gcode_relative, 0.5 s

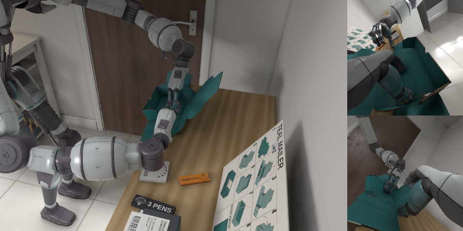R 711 -43 875, 7 79 -61, 5 61 79, 79, tips 21 8 153, 30 108 154, 6 108 154. L 668 167 823, 0 0 -100, -10 99 0, 73, tips 21 -11 153, 30 -104 154, 6 -105 154. Base. Camera 938 -922 1593, -19 77 -60, 97 25 2

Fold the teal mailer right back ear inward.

T1 G91 G1 X56.1 Y18.6 Z-11.5 A-0.9 B-0.1 C0.2 S79.9
T2 G91 G1 X0.0 Y0.0 Z0.0 A0.0 B0.0 C0.0 S73.5
